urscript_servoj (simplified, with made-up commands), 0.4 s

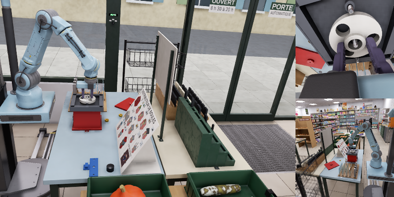R joints 26 19 0 118 -13 50 52, 434 -184 983, 0 0 -100, -100 2 0, 37. Torso joints 502. Base. Camera 433 -1578 1625, 22 88 -42, 98 -20 9
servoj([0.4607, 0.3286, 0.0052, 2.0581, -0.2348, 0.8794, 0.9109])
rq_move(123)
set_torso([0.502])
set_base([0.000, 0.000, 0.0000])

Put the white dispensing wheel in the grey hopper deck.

servoj([0.4590, 0.3446, 0.0036, 2.0711, -0.2252, 0.8457, 0.9206])
rq_move(251)
set_base([0.000, 0.000, -0.0001])
